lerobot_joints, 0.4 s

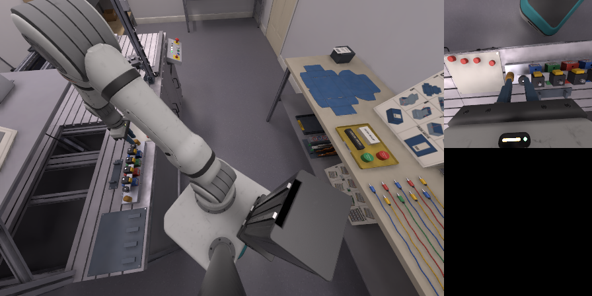R joints -3 32 111 1 37 -40, 554 26 112, 0 1 -100, -68 74 0, 25. Torso joints 517. Base. Camera -39 96 734, 28 -40 -87, -82 -57 0
{"j1.pos": -2.8, "j2.pos": 32.0, "j3.pos": 111.4, "j4.pos": 0.6, "j5.pos": 36.6, "j6.pos": -40.4, "grip.pos": 23, "t1.pos": 516.5, "forward.pos": 0.0, "left.pos": 0.0, "turn_left.pos": 0.0}

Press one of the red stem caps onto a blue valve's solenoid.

{"j1.pos": 4.4, "j2.pos": 39.9, "j3.pos": 105.8, "j4.pos": 0.4, "j5.pos": 34.2, "j6.pos": -47.4, "grip.pos": 23, "t1.pos": 516.6, "forward.pos": -0.3, "left.pos": 0.0, "turn_left.pos": 0.0}
